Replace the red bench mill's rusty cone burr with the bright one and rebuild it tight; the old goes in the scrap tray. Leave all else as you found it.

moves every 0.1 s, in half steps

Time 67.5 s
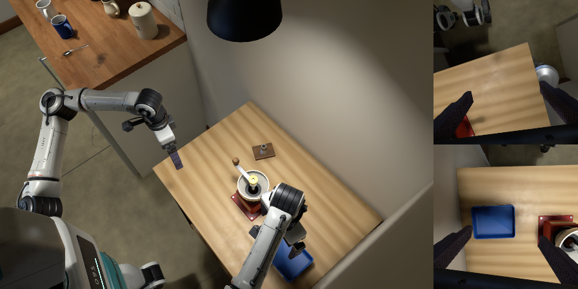C559 R525727303500600500453500588128e484671241 L441727375500600500453500589128e368671388

hold
R500494500 L500494500
R500480500e500482500 L500480500e500482500
R500464500e500464500 L500464500e500464500
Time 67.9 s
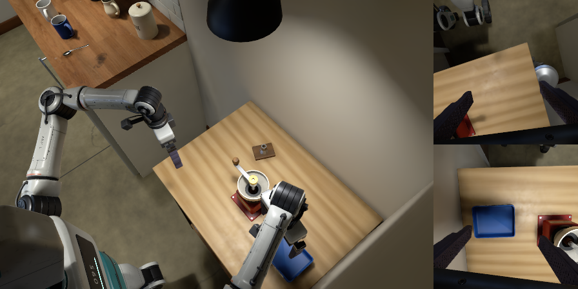C559 R525724303500600500453500588128e484669241 L441723375500600500453500588128e368669388

R500454500e499456502 L500454500e500456500
R500454500e499456502 L500454500e500456500
R500460500e501458498 L500460500e500458500
R500474500e503466497 L500474500e500466500
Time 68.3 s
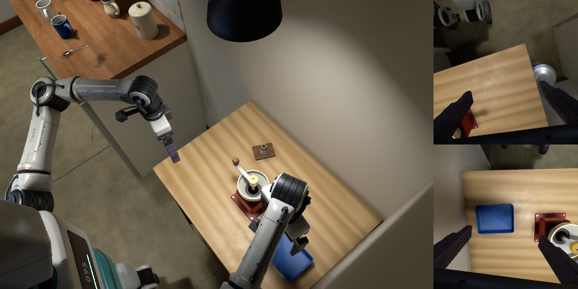C559 R525714303500600500453500588128e484660241 L441714375500600500453500589128e368659388

hold
L500500500
hold
hold
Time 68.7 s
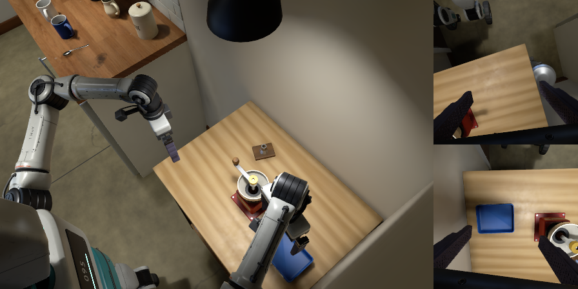C559 R525714303500600500453500588128e484658241 L441714375500600500453500588128e368658388

hold
B502500501
B512500508
B527500518
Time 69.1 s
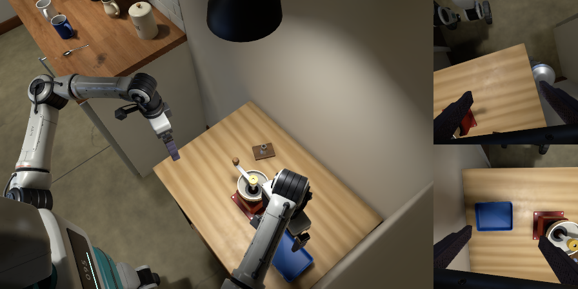C559 R526713307500600500452500588128e486658243 L442713377500600500452500588128e369657389

B539501526
R505504506 B540501526
B531501520
R495496496 B515500510
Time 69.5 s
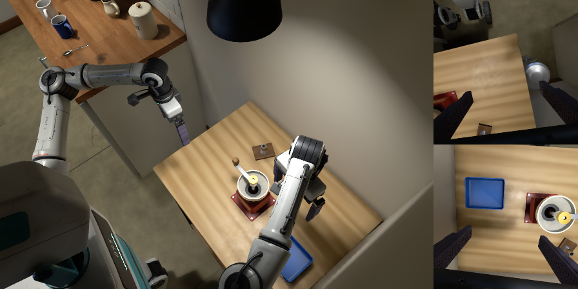C559 R537714326500600500446500584128e500658259 L447714390500600500446500584128e373658396

hold
hold
hold
hold
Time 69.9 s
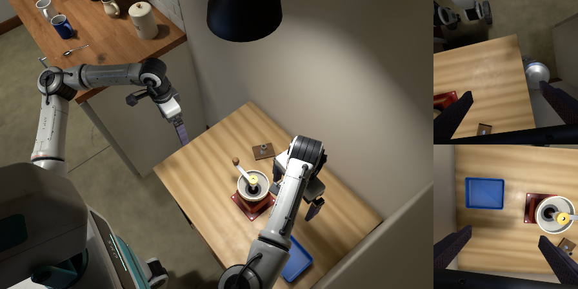C559 R536714325500600500446500584128e501658259 L447713389500600500446500584128e373657396

hold
hold
R503476505502500494500
R504452514504500489500
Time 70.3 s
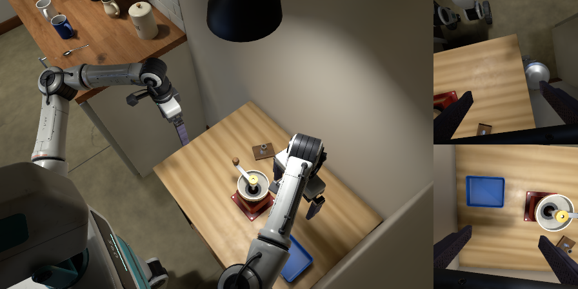C559 R536710326503600501446501584128e500657259 L447713389500600500446500584128e373657396

R505428518505500483500
R505412516508500482500
R506398514509500480500
R505394512507500477500 L503500497
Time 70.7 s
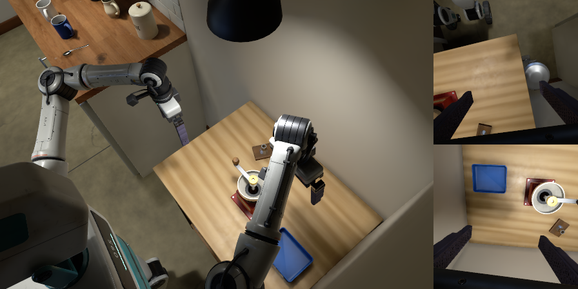C559 R538690329518598506446504584128e496648260 L447713389500600500446500584128e373657396

R501392509508500475500e470444495 L521502486500504500500
R501392504510500476500e473444487 L541504471500510500460
R503392497509500478500e471448486 L560504456500512500460
R502392492507500477500e468452488 L573506448500510500460
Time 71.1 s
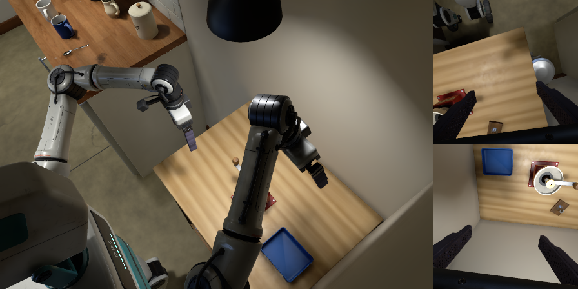C559 R538666330535593513448508585128e490636258 L457714382500600500452500588105e381655395

R497392489507500477500e469454484 L576506445500510500460
R496394486509500478500e470458482 L576506445501510498460
R496394480509500478500e471460480 L579506443501510498460
R495394475507500477500e469460478 L579506443500512500460
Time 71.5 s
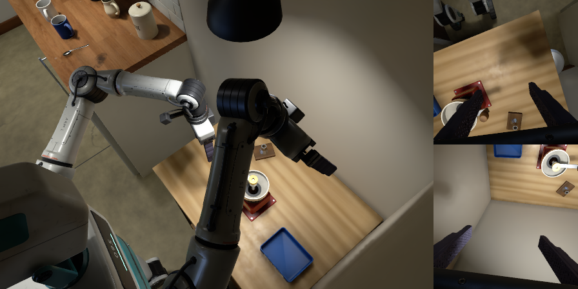C559 R537642326551584518449512585128e483626254 L474716369499600500459499591080e400653389

R494394473507500477500e470460476 L578506445498512499460
R493396468509500480500 L578506445499510497475
R490396465509500480500 L576508445501510498500
R491398462507500477500 L576506445501512498500
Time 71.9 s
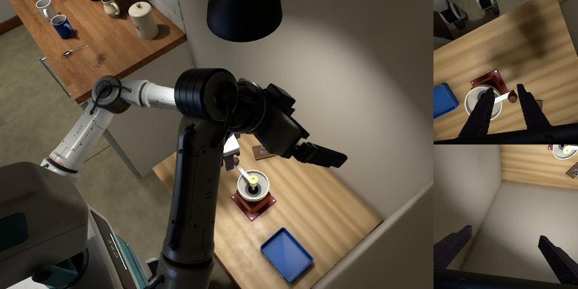C559 R535619319564573523452515586128e476618248 L491717357499600500467500594044e418653379

R492404460507500479500 L578506445501512498500
R489414461508500482500 L576506447501510498500
R492430466507500483500 L565506454501510498500
R495446471504500487500e482482477 L549504465501510498500
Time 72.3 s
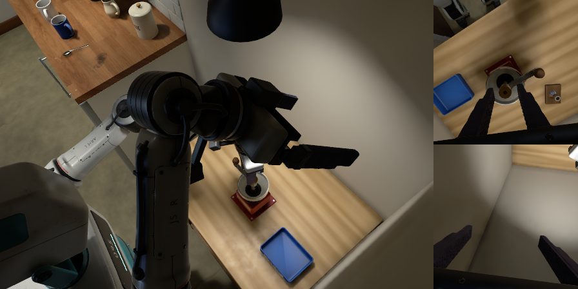C559 R533601310573563527454517587128e472613242 L506718345499600500475500597044e433656364

R497470484e484490491 L526502483
L509500497
hold
hold
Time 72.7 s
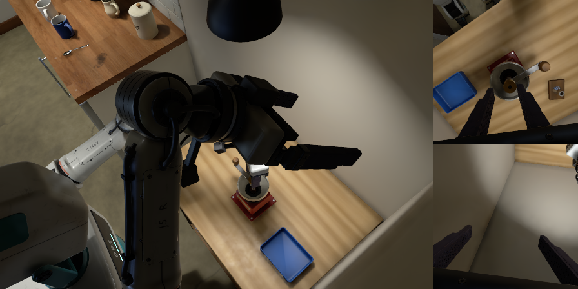C559 R532599309574562527454518587128e470612241 L509719344500600500476500597044e436657360

hold
hold
L501506511
L503518518
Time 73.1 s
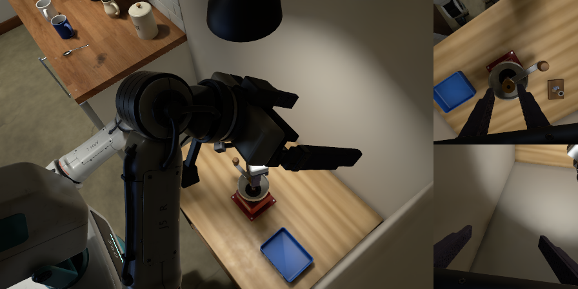C559 R532599309574562527454518587128e470612241 L509719346500600500476500597044e436657361

L503540511
L501554503
L500548500
L500532500
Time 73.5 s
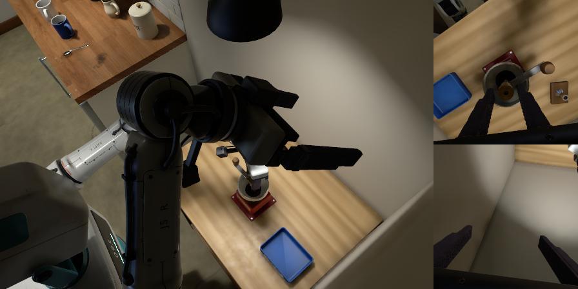C559 R533599309574562527454518587128e470612241 L509729347500600500476500597044e436662363

L500514500
L500504500
hold
L500500500500502500460
L500500500500502500460
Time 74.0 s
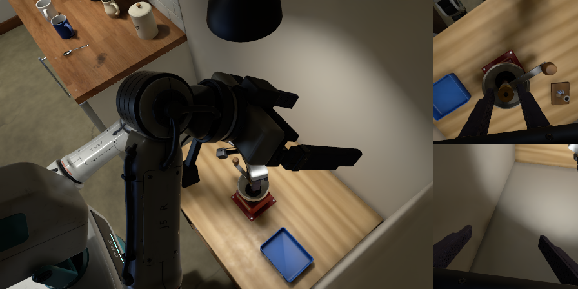C559 R533599309574562527454518587128e470612241 L509730347500600500477500597044e436663363

L500500500500500500460
hold
L500500500500500500460
L500500500500500500490
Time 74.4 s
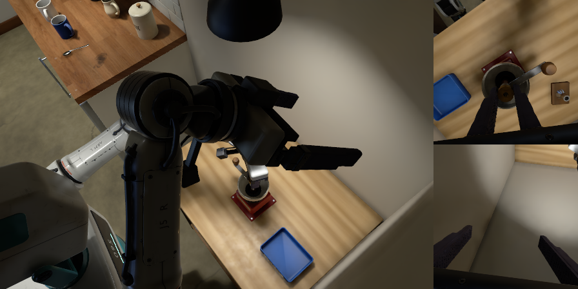C559 R532599309574562527454518587128e470612241 L509731347500600500477500597029e436663363

L500500500500500500490
L500500500500500500490
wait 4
L500500500500454500500e499490497
L500500500500408500500
L500500500500392500500
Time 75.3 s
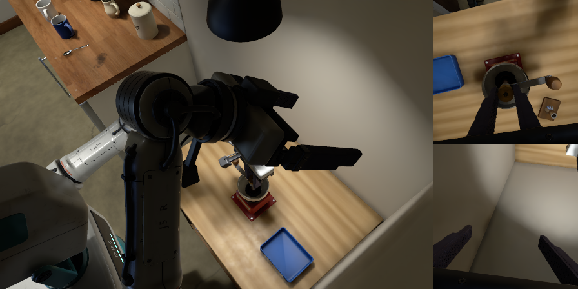C559 R532599309574562527454518587128e470612241 L509730347500600500437500578029e436662363

L500500500500392500500
L500500500500392500500
L500500500500392500500
L500500500500392500500e497486495
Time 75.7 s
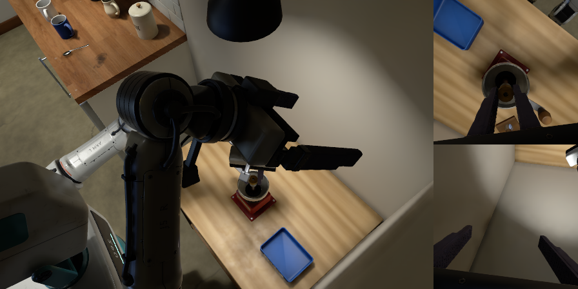C559 R533599309574562527454518587128e470612241 L509730347500600500400500507029e436660362

L500500500500392500500
L500500500500392500500
L500500500500392500500
L500500500500392500500
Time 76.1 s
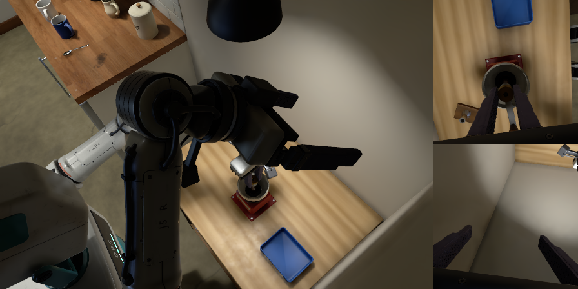C559 R532599309574562527454518587128e470612241 L509730347500600500427500431029e436658361

L500500500500392500500
L500500500500392500500
L500500500500392500500e501482490
L500500500500392500500
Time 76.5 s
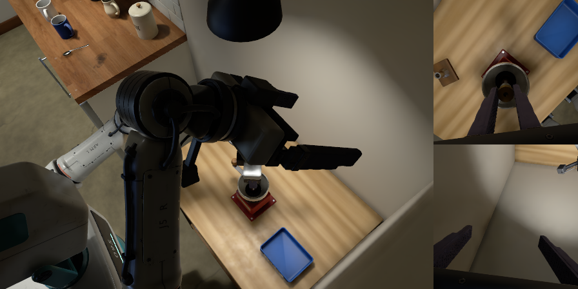C559 R532599309574562527454518587128e470612241 L509730347500600500501500400029e435655360

L500500500500392500500
L500500500500392500500
L500500500500392500500
L500500500500392500500
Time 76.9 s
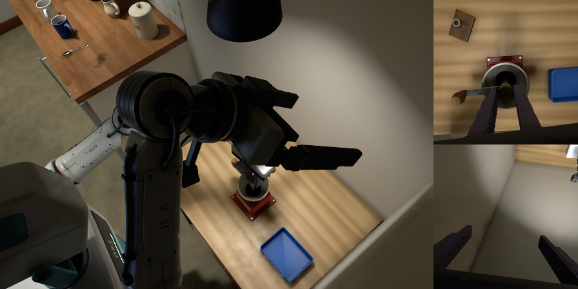C559 R532599309574562527454518587128e470612241 L509730347500600500574500433029e435652358

L500500500500392500500
L500500500500392500500
L500500500500392500500
L500500500500392500500e504498495
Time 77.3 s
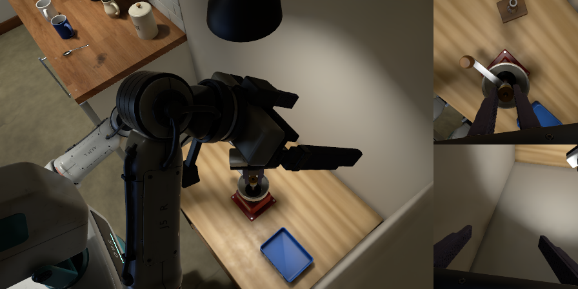C559 R532599309574562527454518587128e470612241 L509730347500600500600500509029e435650356

L500500500500392500500e501506504
L500500500500392500500
L500500500498392499500
L500500500498392499500
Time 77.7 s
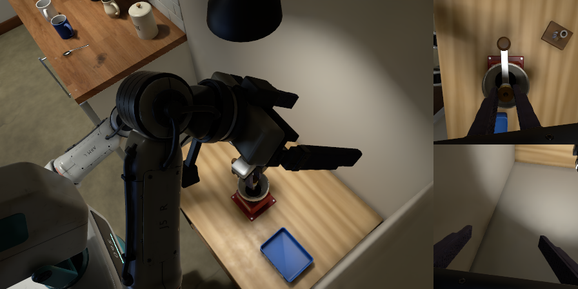C559 R532599309574562527454518587128e470612241 L509730347500600500561500579029e435650356

L500500500500400500500
L500500500499438502500
L500500500500478500500
hold
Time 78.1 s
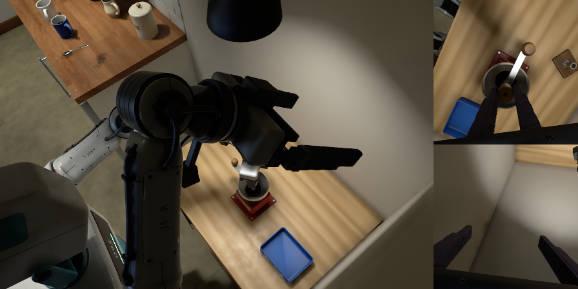C559 R533599309574562527454518587128e470612241 L509730347500600500527500596029e436648354

hold
L500500500500502500510
L500500500500508500500
L500500500500524500500
L500500500500546500500
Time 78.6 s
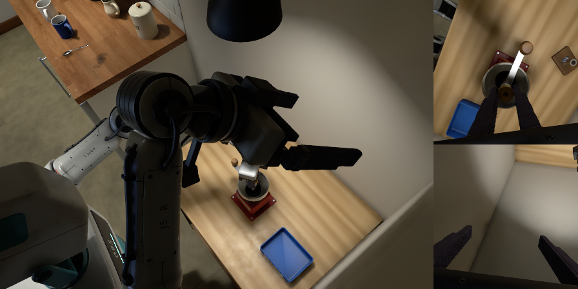C559 R533599309574562527454518587128e470612241 L509730347500600500535500594029e436648355

L500500500500574500500
L500500500500596500500
L500500500500606500500
L500500500500610500500
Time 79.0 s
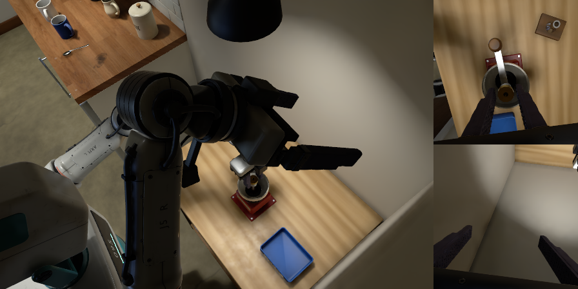C559 R532599309574562527454518587128e470612241 L509730347500600500586500551039e435651357

L500500500500610500500e501508504
L500500500500608500500
L500500500500608500500
L500500500500608500500
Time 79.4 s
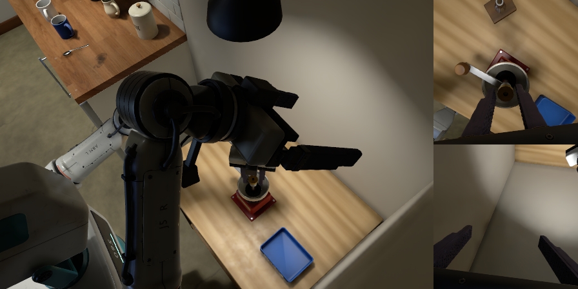C559 R532599309574562527454518587128e470612241 L509730347500600500596500471039e436654359

L500500500500608500500
L500500500501610498500
L500502500501610498500
L500500500500608500500
